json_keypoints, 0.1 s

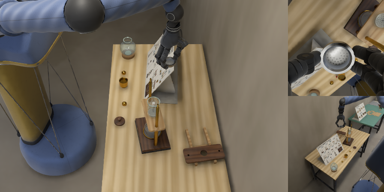R 789 -60 383, -1 0 -100, -58 -81 0, 50, tips 0 -36 176, 15 37 178, -15 36 178. Base. Camera 925 -1182 1421, -15 64 -75, 97 23 1
{"arm": {"points": [789.9, -59.7, 503.0, 809.6, -31.2, 382.9, 768.9, -88.0, 383.1], "thumb": [0.0, -36.0, 176.3], "index": [15.2, 36.7, 178.0], "middle": [-15.2, 36.0, 178.3]}, "base": [0.0, 0.0, 0.000]}

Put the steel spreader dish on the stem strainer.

{"arm": {"points": [788.5, -104.3, 505.1, 803.7, -81.6, 385.1, 771.6, -126.3, 385.2], "thumb": [0.0, -16.9, 171.0], "index": [15.2, 19.8, 174.1], "middle": [-15.2, 19.3, 174.3]}, "base": [0.0, -0.2, 0.001]}
